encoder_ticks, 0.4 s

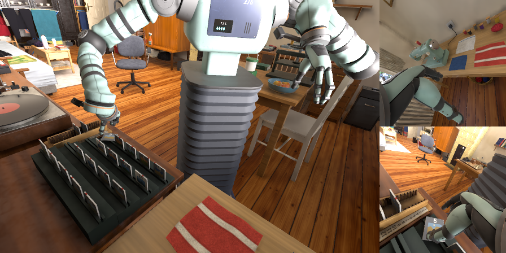R joints -2 61 -24 100 124 -141 -70, 174 -453 819, -15 -34 -93, -89 45 -2, 39, tips 13 4 105, 13 73 105, 5 37 62. L joints 49 40 -42 136 94 -147 132, 389 113 1060, 0 0 -100, -100 0 0, 81, tips 13 10 103, 18 -89 104, 3 -90 105. Torso joints 328. Base. Camera 807 -256 1217, -84 15 -52, 13 99 7
2028,2744,1780,3189,3458,441,1250,39,13,4,105,13,73,105,5,37,62,2610,2503,1573,3592,3117,380,3545,81,13,10,103,18,-89,104,3,-90,105,328,0,0,2048

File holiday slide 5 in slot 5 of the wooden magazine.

2086,2792,1575,3313,3292,430,1179,39,13,4,105,13,75,105,5,37,62,2607,2502,1573,3592,3113,381,3542,81,13,10,103,18,-89,104,3,-90,105,329,0,0,2048
